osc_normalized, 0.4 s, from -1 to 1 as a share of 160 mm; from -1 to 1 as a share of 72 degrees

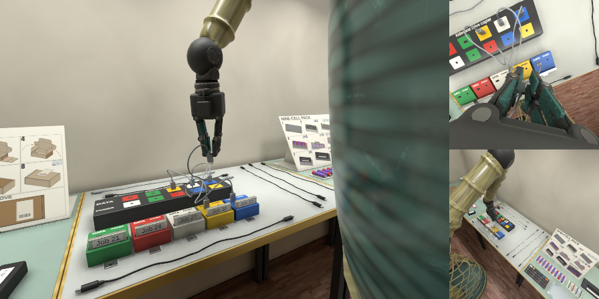R 558 -230 987, 5 -11 -99, -86 -50 1, 15. Base. Camera 153 178 1096, 65 -74 -20, -75 -66 -2

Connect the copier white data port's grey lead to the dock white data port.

[0.208, 0.376, -0.162, 0.143, 0.141, 0.337, 1.00, 0.000, 0.000, 0.000]
